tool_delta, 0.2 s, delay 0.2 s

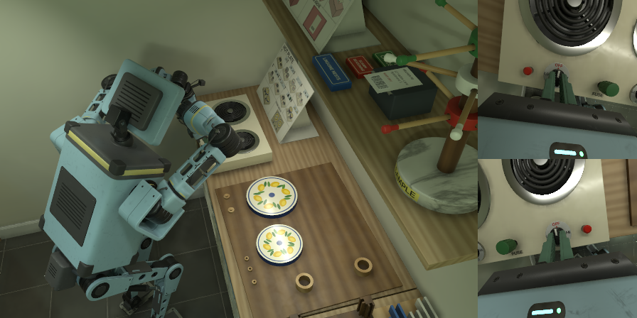R -208 1323 1441, 34 94 9, 24 0 -97, 10. L -260 1323 1650, 33 94 9, 25 0 -97, 10. Base. Camera 1420, -4 70 71, 100 6 0

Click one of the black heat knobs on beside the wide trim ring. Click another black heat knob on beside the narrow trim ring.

R501499499499499500510 L500500499500500500515 B500500500
